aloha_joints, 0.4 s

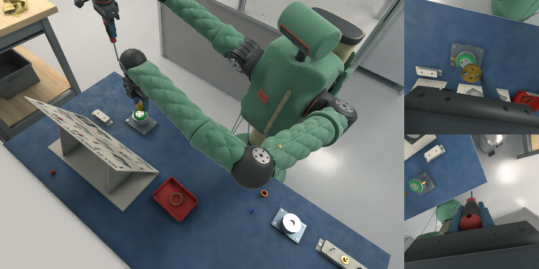R joints -21 100 52 108 110 -116 -149, 551 -596 276, 0 0 -100, -4 -100 0, 32. L joints 107 -1 -86 88 -74 93 -82, 625 -312 138, 0 0 -100, -13 99 0, 43. Torso joints 454. Base. Camera 936 282 900, -43 -36 -82, -73 68 8
[1.864, -0.023, -1.508, 1.540, -1.283, 1.629, -1.434, 0.39, -0.364, 1.749, 0.916, 1.879, 1.918, -2.023, -2.604, 0.29, 0.454, 0.000, 0.000, 0.000]

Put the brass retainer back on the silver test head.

[1.834, -0.052, -1.533, 1.519, -1.318, 1.599, -1.436, 0.30, -0.363, 1.750, 0.916, 1.880, 1.918, -2.023, -2.603, 0.00, 0.454, 0.000, 0.000, 0.000]
